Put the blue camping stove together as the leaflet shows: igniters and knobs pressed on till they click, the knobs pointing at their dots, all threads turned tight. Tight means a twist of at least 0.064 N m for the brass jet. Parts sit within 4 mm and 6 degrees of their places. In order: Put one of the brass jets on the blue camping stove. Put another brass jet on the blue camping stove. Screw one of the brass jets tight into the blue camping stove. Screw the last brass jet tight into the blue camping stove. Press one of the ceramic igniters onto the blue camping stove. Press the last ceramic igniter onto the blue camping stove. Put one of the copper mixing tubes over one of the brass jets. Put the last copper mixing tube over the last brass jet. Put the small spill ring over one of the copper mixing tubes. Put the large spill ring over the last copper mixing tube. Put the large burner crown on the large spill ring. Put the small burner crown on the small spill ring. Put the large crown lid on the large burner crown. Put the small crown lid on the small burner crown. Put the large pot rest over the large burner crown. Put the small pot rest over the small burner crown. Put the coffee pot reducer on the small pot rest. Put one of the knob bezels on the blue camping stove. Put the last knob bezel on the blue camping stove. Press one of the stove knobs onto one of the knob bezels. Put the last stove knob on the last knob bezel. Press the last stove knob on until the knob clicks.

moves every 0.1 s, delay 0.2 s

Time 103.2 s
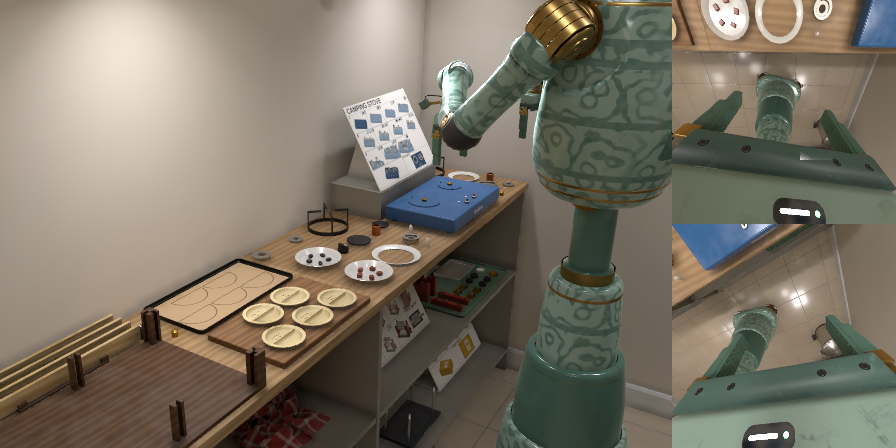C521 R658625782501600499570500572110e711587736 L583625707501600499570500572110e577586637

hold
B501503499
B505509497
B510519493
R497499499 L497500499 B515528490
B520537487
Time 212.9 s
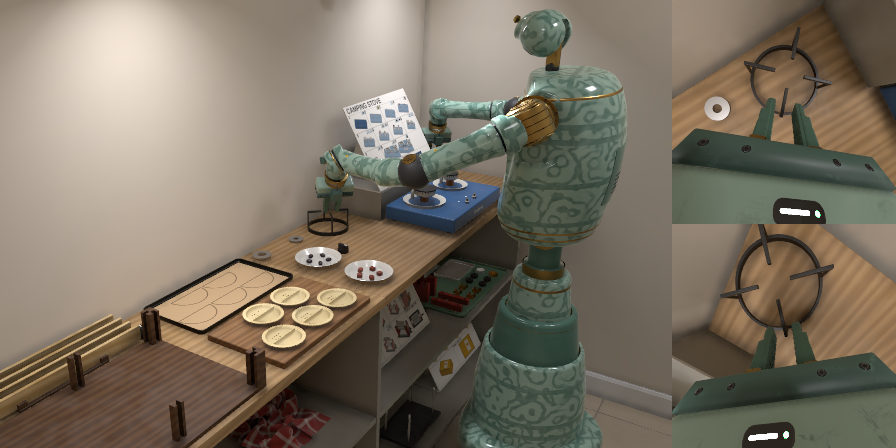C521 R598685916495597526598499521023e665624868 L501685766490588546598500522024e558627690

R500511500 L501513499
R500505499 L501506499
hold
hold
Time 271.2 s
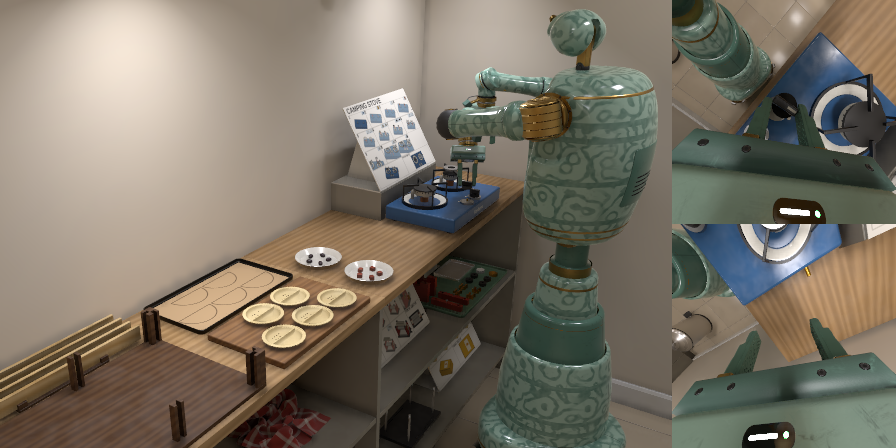C521 R638653870501600499436501577069e708607873 L614675802494588453401500512034e591612761

hold
L501500500500500500500
hold
hold
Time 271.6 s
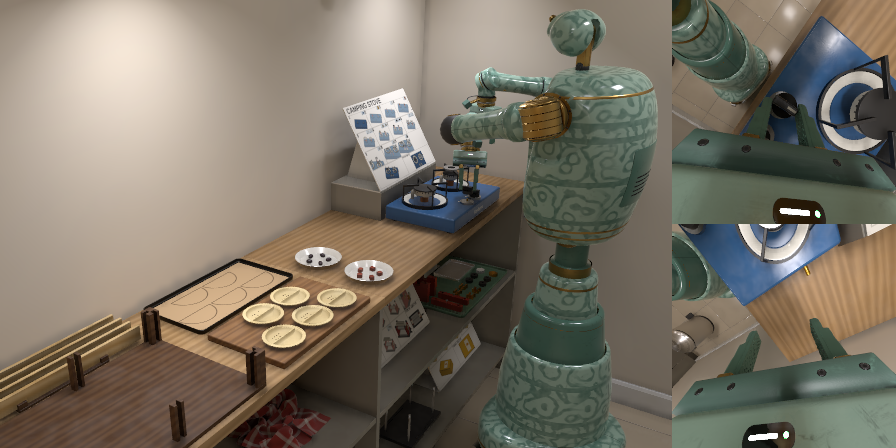C521 R638654870501600499436501577069e708607873 L615679803493588454401500516034e594616762

L500507499
L500513499500501499500
L501514500
L501511500
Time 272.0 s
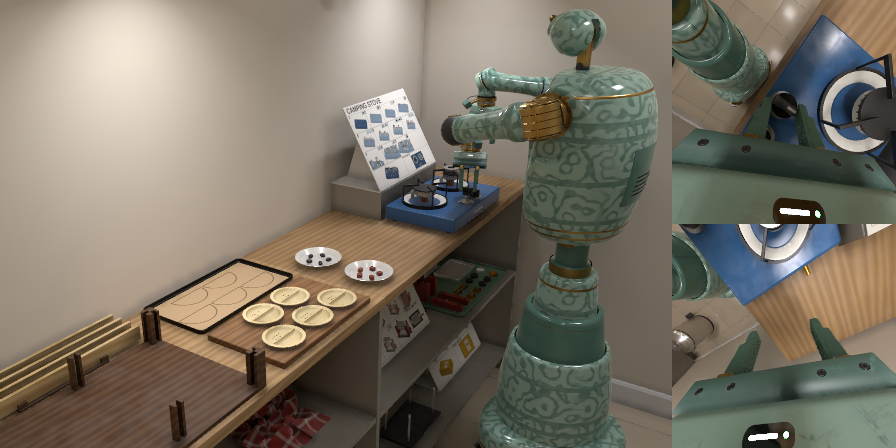C521 R638654869501600499436501577069e708607873 L615681803493588453401500516034e595617762

L500510499
L499508499
L500505499
hold
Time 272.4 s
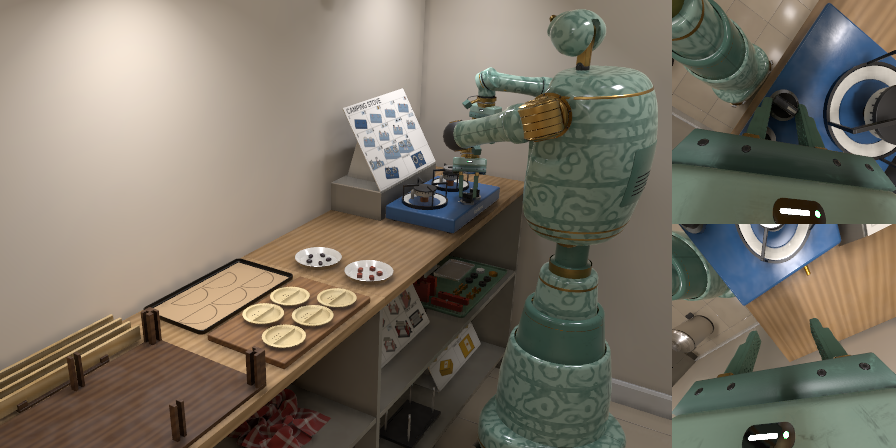C521 R638654869501600499436501577069e708607873 L615686803493588453401501517034e596621762

hold
L500503500500500500515
hold
hold
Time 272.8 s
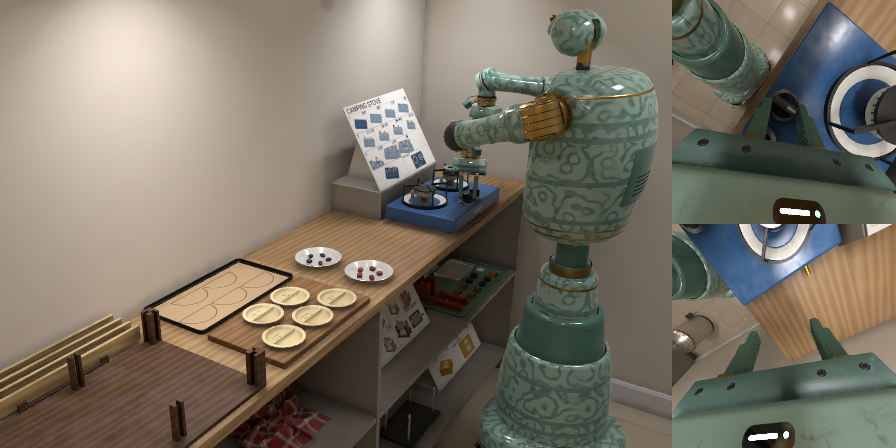C521 R638654869501600499436501577069e708607873 L615686803493588453402501517034e597621762

hold
L500498499502500499500
L500496499509500498500
L500493499517497497500
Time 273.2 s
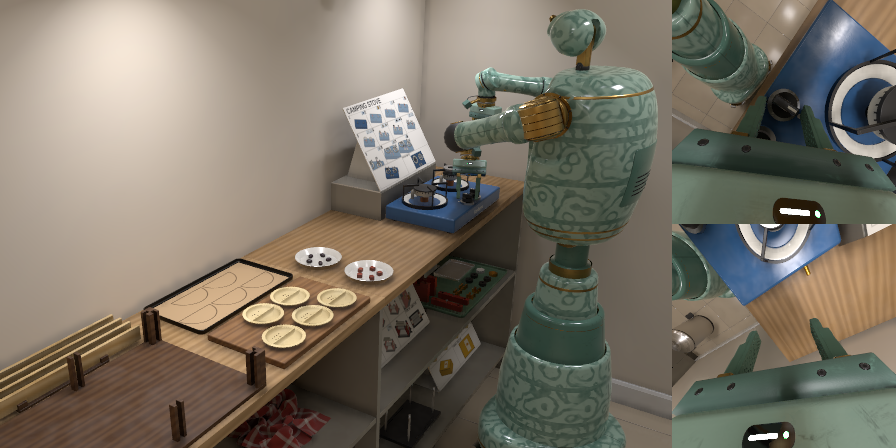C521 R638654869501600499436501577069e708607873 L615686803492588453402501517049e597622762

L500493498521484498500
L501495498521469499500
L501497499521460502500
L500497499520459504500
